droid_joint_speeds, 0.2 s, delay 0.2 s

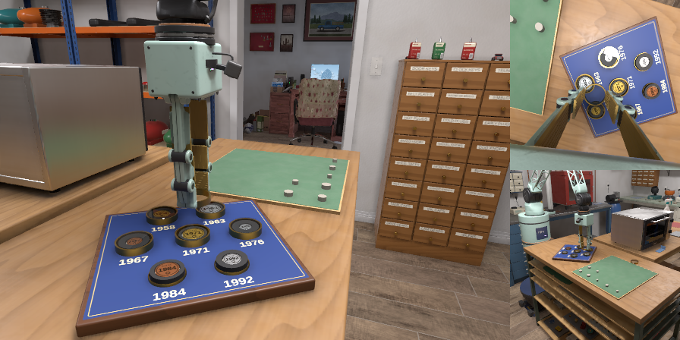R joints -1 44 110 0 24 84, 768 15 943, 3 0 -100, -99 -13 -3, 55. Torso joints 219. Base. Camera 291 -255 1155, 90 29 -31, 32 -95 2

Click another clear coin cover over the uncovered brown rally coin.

[0.11, -0.14, 0.56, 0.00, -0.43, -0.10, 0.74, 0.000, 0.000, 0.000, 0.00]
